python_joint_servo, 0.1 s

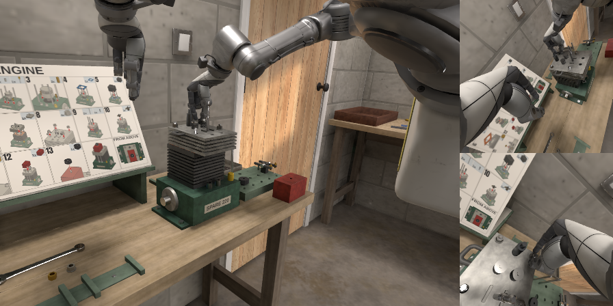R joints 96 46 -99 109 56 -68 101, 696 -70 255, 0 -1 -100, 100 -9 0, 5, tips 16 36 134, 17 66 135, 7 48 69, -10 46 61. L joints 109 79 -106 129 78 -39 45, 594 194 352, 0 0 -100, -81 58 0, 11, tips 15 -31 134, 16 -70 136, 7 -47 80, -11 -44 71. Torso joints 690. Base. Camera 43 512 422, 64 -71 -29, -73 -68 6
right.servo_j([1.671, 0.799, -1.726, 1.902, 0.969, -1.187, 1.756])
right.gripper.move(0.005)
right.move_thumb(0.016, 0.036, 0.134)
right.move_index(0.017, 0.066, 0.135)
right.move_middle(0.007, 0.048, 0.069)
right.move_ring(-0.010, 0.046, 0.061)
left.servo_j([1.905, 1.377, -1.849, 2.249, 1.366, -0.684, 0.781])
left.gripper.move(0.011)
left.move_thumb(0.015, -0.031, 0.134)
left.move_index(0.016, -0.070, 0.136)
left.move_middle(0.007, -0.047, 0.080)
left.move_ring(-0.011, -0.044, 0.071)
torso.move(0.690)
base.move(0.000, 0.000, 0.000)

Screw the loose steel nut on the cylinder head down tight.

right.servo_j([1.645, 0.896, -1.734, 1.903, 0.979, -0.845, 1.301])
right.move_thumb(0.016, 0.035, 0.133)
right.move_index(0.017, 0.064, 0.135)
left.servo_j([1.902, 1.376, -1.850, 2.249, 1.362, -0.683, 0.783])
left.move_index(0.016, -0.071, 0.136)
torso.move(0.691)
